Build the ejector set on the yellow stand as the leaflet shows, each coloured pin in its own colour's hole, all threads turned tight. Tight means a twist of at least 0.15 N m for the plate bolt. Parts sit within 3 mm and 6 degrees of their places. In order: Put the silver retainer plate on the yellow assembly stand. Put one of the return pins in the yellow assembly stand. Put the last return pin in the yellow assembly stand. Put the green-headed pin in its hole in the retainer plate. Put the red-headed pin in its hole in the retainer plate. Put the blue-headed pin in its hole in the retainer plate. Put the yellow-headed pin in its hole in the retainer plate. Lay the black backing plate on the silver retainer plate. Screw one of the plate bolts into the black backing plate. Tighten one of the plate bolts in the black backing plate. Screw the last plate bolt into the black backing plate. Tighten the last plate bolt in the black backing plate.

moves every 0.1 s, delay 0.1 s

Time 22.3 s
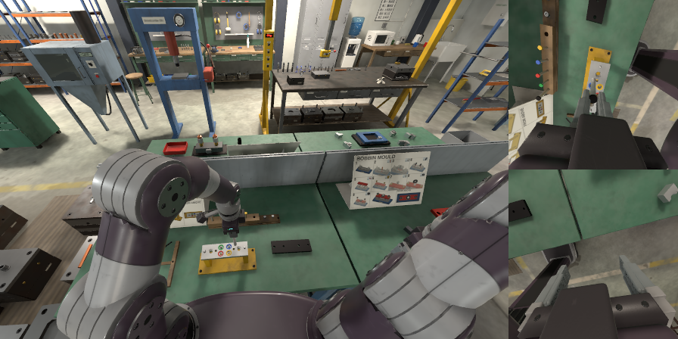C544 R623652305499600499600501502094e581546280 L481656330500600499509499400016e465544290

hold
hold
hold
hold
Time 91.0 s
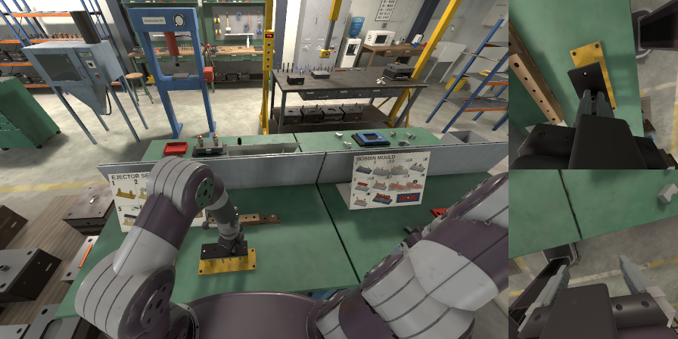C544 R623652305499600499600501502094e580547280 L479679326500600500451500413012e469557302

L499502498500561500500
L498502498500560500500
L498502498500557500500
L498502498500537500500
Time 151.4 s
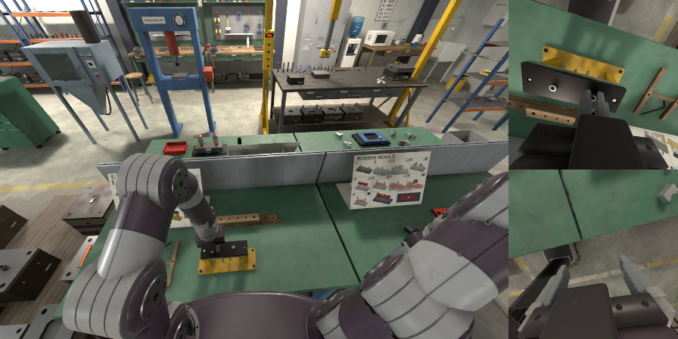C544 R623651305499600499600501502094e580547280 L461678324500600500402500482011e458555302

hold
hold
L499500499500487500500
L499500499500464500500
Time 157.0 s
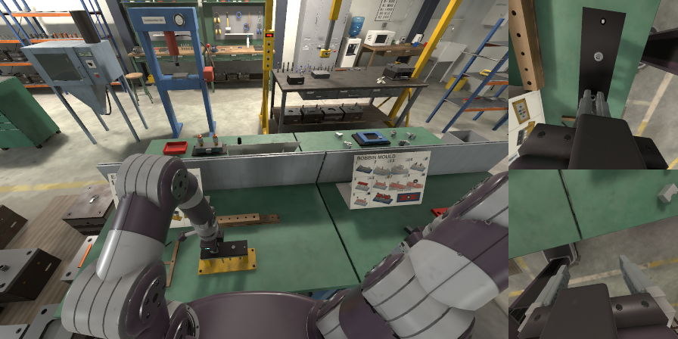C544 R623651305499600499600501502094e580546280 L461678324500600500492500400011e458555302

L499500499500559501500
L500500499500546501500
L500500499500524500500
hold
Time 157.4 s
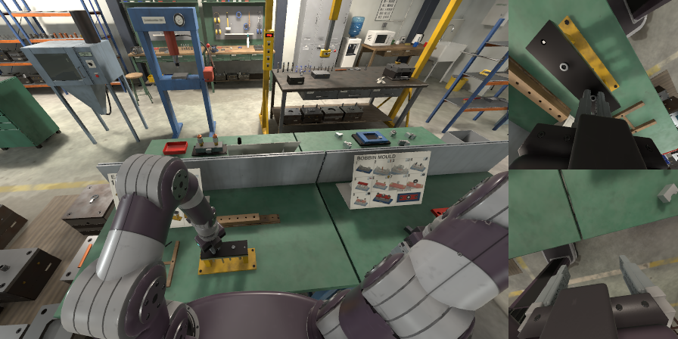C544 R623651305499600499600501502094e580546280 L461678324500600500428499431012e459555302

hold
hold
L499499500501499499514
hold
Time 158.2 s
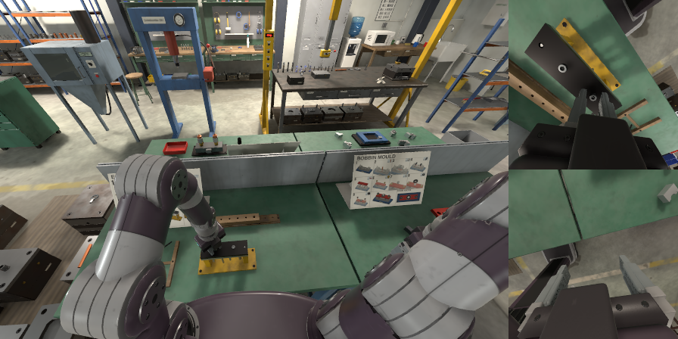C544 R623651305499600499600501502094e580546280 L461678324500600500427500432026e458555302

L499476499
L499464499
L499456499
L499454499
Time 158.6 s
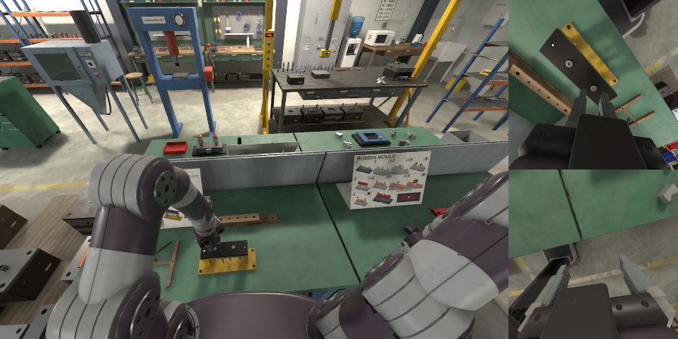C544 R623651305499600499600501502094e580546280 L461666324500600501427501432026e457549294

L499460499
L500470499
L500482499
L499492500
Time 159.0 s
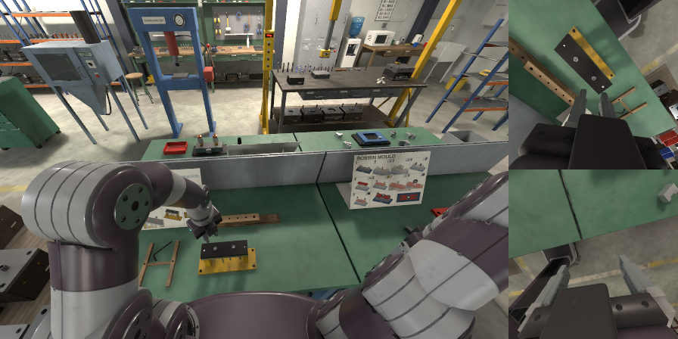C544 R623651306499600499600501502094e580546280 L461651325500600501427501432026e456541281

hold
hold
hold
hold
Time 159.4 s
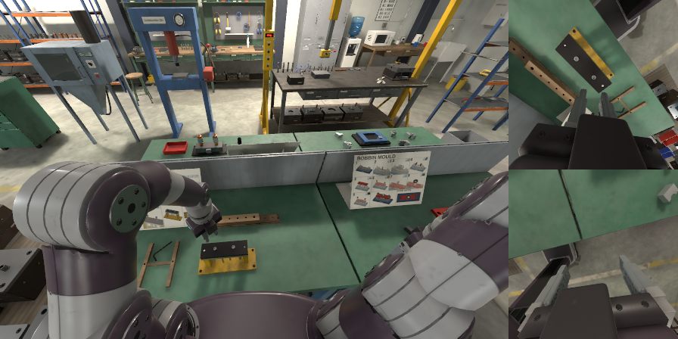C544 R623651305499600499600501502094e580546280 L461651325500600500427500432026e455540280

hold
hold
hold
hold
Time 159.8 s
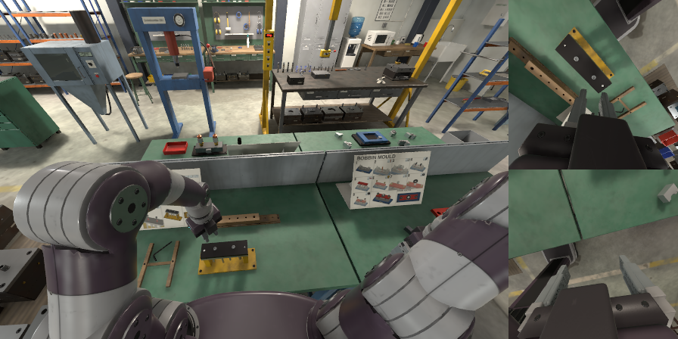C544 R623651305499600499600501502094e580546280 L461650325500600500427500432026e455540280

hold
hold
hold
hold
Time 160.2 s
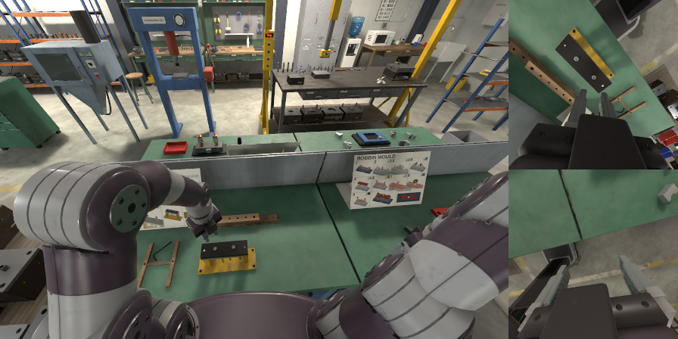C544 R623651305499600499600501502094e580546280 L461651325500600500427500432026e455540280

done
